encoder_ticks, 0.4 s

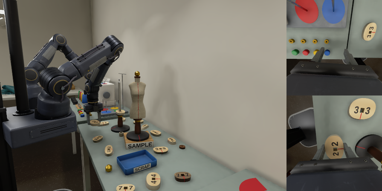R joints -1 57 24 122 -79 41 15, 335 -56 72, 0 0 -100, 98 -20 0, 59. L joints -2 42 -4 102 -29 39 -3, 472 208 132, 0 0 -100, -42 -91 0, 66. Torso joints 529. Base. Camera -250 -1009 429, 73 66 -17, 67 -75 0
2035,2701,2326,3438,1150,2511,2224,59,2028,2526,2007,3208,1722,2494,2013,66,529,0,0,2048

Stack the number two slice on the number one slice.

2039,2536,2401,3428,1399,2591,2437,57,2028,2525,2007,3208,1722,2495,2013,66,528,0,0,2048
